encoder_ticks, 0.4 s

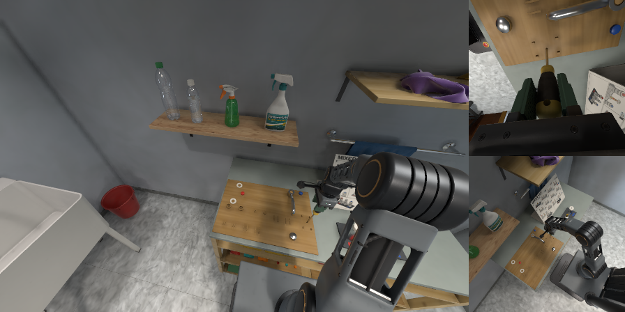R joints 14 25 116 0 40 -104, 454 -100 185, 0 0 -100, 100 0 0, 32. Torso joints 554. Base. Camera 20 184 808, 72 16 -67, 21 -98 0
2209,2328,3363,2044,2499,866,32,554,0,0,2048

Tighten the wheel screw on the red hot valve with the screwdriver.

2228,2283,3346,2046,2567,799,22,554,0,0,2048
